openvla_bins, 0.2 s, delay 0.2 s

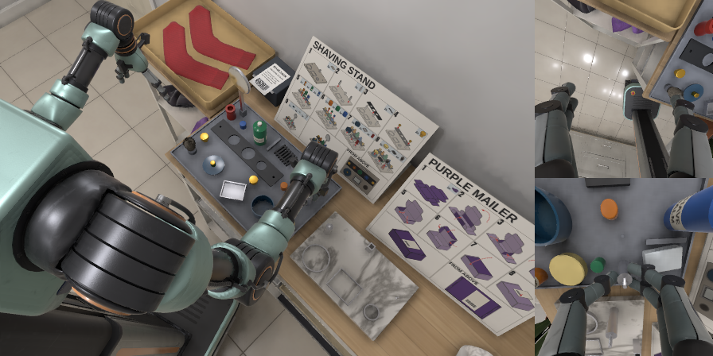R 119 56 1047, 1 41 91, 72 -63 28, 11, tips 0 -16 146, 12 13 147, -12 12 147. L -352 -263 1049, 0 42 91, 88 42 -20, 126, tips 0 75 145, 12 -74 147, -12 -74 147. Base. Camera 1032, 0 -41 -91

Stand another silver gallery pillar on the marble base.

128 124 119 129 128 127 0 128 128 128 128 128 128 128 128 128 128 128 128 128 128 128 255 128 128 128 128 128 128 128 128 128 128 128 128
